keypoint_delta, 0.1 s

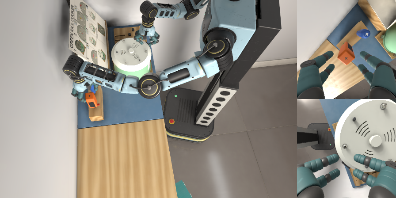R 7 989 821, -4 99 -11, -98 -2 17, 28, tips 19 -22 109, 19 22 109, -19 22 109, -19 -22 109. L -276 937 477, 0 100 0, 61 0 79, 61, tips 19 39 131, 19 -38 131, -19 -38 131, -19 38 131. Base. Camera 1971, 2 90 43, 100 -2 0

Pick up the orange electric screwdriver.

R503498516499498481485496486t500494503i500506503m500507503r500494503 L500525500497500494505500504t500496500i500506500m500506500r500494500 B500500500
